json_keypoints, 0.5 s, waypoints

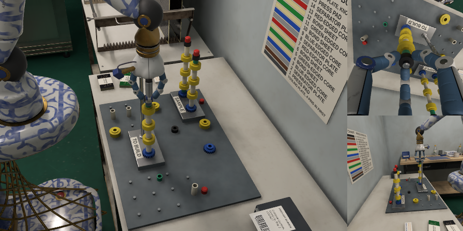R 439 -133 281, 0 0 -100, 12 99 0, 24, tips 0 -18 147, 18 11 147, -19 11 146. Base. Camera 313 -898 913, 19 72 -67, 97 -22 4
{"arm": {"points": [438.7, -132.9, 401.5, 436.1, -155.1, 281.5, 441.4, -111.1, 281.5], "thumb": [0.0, -17.7, 146.7], "index": [17.8, 10.8, 147.2], "middle": [-19.1, 11.0, 146.3]}, "base": [0.0, 0.0, 0.000]}

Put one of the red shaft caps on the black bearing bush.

{"arm": {"points": [454.6, -148.5, 432.1, 450.4, -180.5, 312.2, 459.5, -117.2, 312.1], "thumb": [0.0, -29.5, 146.7], "index": [26.3, 15.1, 146.2], "middle": [-26.2, 15.2, 146.3]}}
